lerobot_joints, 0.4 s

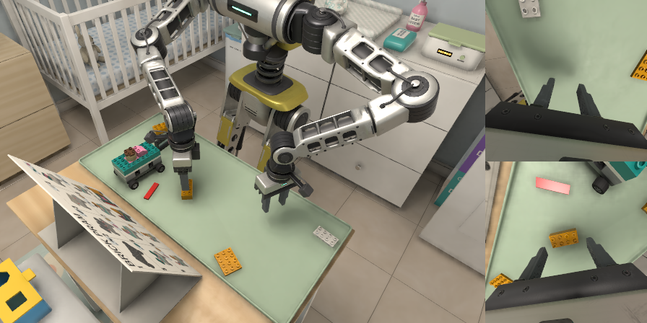R joints 71 -9 -94 62 -106 81 -68, 427 107 72, 0 -1 -100, -64 -77 1, 76. L joints 78 80 -111 119 -109 63 119, 314 347 66, 0 0 -100, 96 -27 0, 44. Torso joints 456. Base. Camera 789 657 787, -52 -48 -71, -71 71 4
{"right_j1.pos": 71.4, "right_j2.pos": -8.9, "right_j3.pos": -94.5, "right_j4.pos": 61.6, "right_j5.pos": -105.5, "right_j6.pos": 80.6, "right_j7.pos": -67.6, "right_grip.pos": 69, "left_j1.pos": 78.4, "left_j2.pos": 79.8, "left_j3.pos": -110.7, "left_j4.pos": 119.4, "left_j5.pos": -109.1, "left_j6.pos": 63.5, "left_j7.pos": 119.1, "left_grip.pos": 40, "t1.pos": 456.0, "forward.pos": 0.0, "left.pos": 0.0, "turn_left.pos": 0.0}

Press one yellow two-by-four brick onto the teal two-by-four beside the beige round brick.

{"right_j1.pos": 69.5, "right_j2.pos": -10.1, "right_j3.pos": -95.7, "right_j4.pos": 58.5, "right_j5.pos": -106.6, "right_j6.pos": 78.2, "right_j7.pos": -68.8, "right_grip.pos": 69, "left_j1.pos": 73.9, "left_j2.pos": 92.5, "left_j3.pos": -111.2, "left_j4.pos": 113.5, "left_j5.pos": -106.2, "left_j6.pos": 55.8, "left_j7.pos": 112.8, "left_grip.pos": 40, "t1.pos": 456.0, "forward.pos": 0.0, "left.pos": 0.0, "turn_left.pos": 0.0}
